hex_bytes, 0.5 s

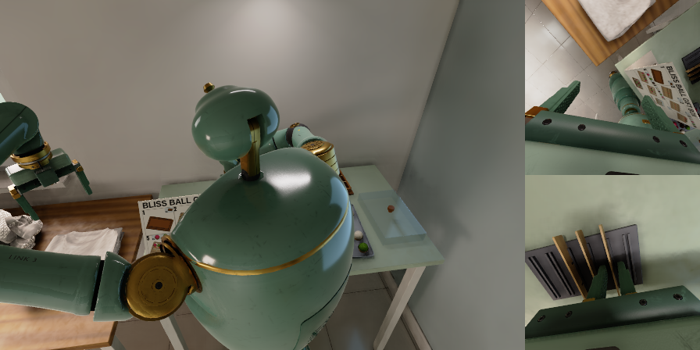R -149 853 958, 1 100 0, 99 -1 11, 20. L -503 458 517, 0 100 0, 69 0 72, 110. Base. Camera 891, -2 61 79, 100 3 0

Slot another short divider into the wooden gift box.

7FD8018308157ED7FFFFF800800800800800800000800800800
